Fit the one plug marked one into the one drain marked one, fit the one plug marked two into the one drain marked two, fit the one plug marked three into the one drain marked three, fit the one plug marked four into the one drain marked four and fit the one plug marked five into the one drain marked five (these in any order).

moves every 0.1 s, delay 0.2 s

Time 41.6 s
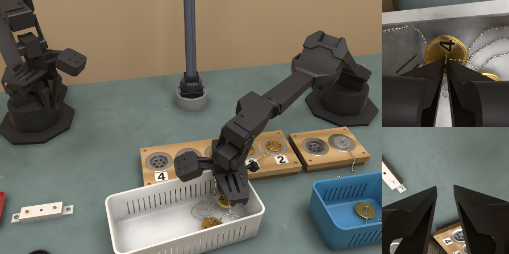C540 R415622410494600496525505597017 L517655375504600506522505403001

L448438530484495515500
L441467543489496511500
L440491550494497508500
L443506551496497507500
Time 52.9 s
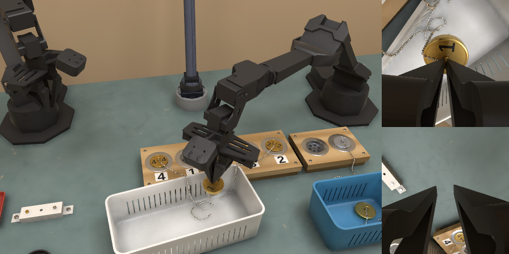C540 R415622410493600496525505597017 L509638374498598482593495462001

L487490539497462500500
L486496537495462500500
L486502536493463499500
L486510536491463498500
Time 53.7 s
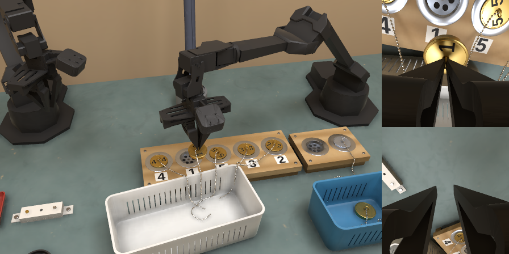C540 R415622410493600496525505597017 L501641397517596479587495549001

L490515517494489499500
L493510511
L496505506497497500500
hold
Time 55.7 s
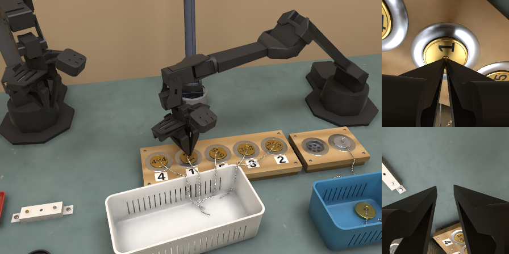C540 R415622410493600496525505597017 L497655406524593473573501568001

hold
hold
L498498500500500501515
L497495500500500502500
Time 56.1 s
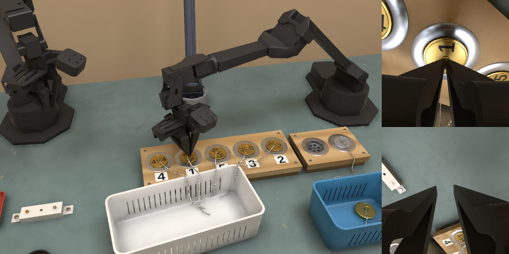C540 R415622410493600496525505597017 L497655406523593473574502568001

hold
L497494498
hold
hold
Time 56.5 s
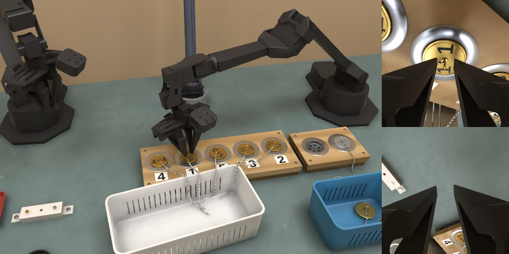C540 R415622410493600496525505597017 L497655406523593473574501568016

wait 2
L498475498499500504540
L499457498500500506540
L505442502503500509540
L513429506506500513537
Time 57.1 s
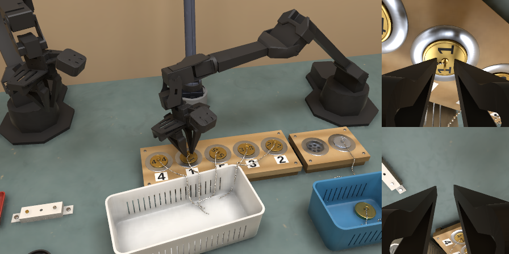C540 R415622410493600496525505597017 L497655406523594473574501568020

L523428510504499510500
L530437514501499505500
L528450514496499500500
L522460513494499497500
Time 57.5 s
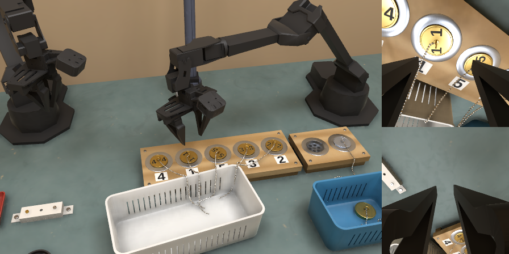C540 R415622410493600496525505597017 L500642409518596479574501568056

L515468510493500497500
L509474507494500498500
hold
L504480501
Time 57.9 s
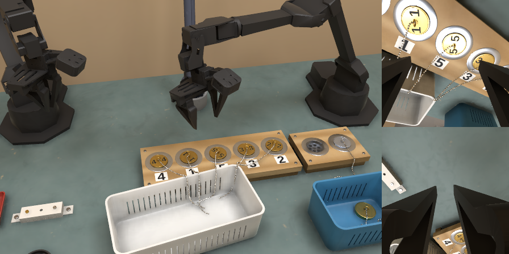C540 R415622410493600496525505597017 L508633412522595476573500568066

hold
hold
hold
hold
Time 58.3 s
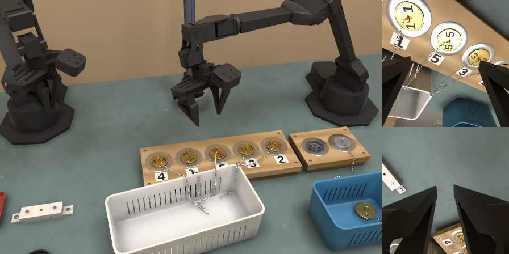C540 R415622410493600496525505597017 L509632413525593474573500568066

hold
hold
hold
hold
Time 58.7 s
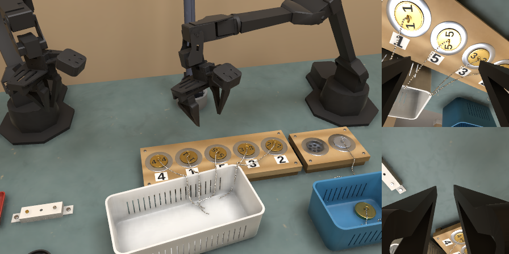C540 R415622410493600496525505597017 L509632413525593474573500568066

hold
hold
hold
hold
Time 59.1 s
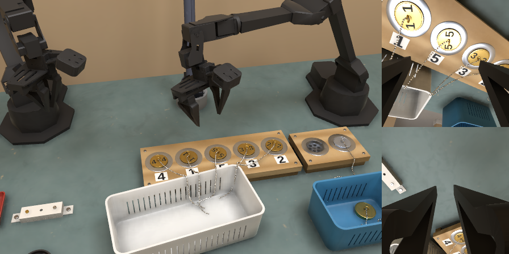C540 R415622410493600496525505597017 L509632413525593474573500568066

done
